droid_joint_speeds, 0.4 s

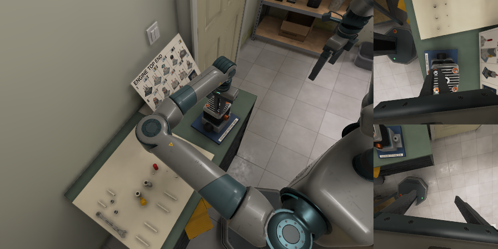R joints 159 -16 130 133 35 51 109, 354 -401 327, 0 0 -100, 0 -100 0, 128. L joints 94 16 -87 104 -86 93 -165, 542 -5 190, 0 0 -100, 95 31 0, 12. Torso joints 742. Base. Camera 168 412 988, 44 -27 -86, -62 -78 -6

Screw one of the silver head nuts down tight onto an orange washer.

[0.00, 0.00, 0.00, 0.00, 0.00, 0.00, 0.00, 0.00, 0.01, 0.00, -0.02, 0.00, 0.01, -0.01, 0.77, 0.79, 0.000, 0.000, 0.000, 0.000]
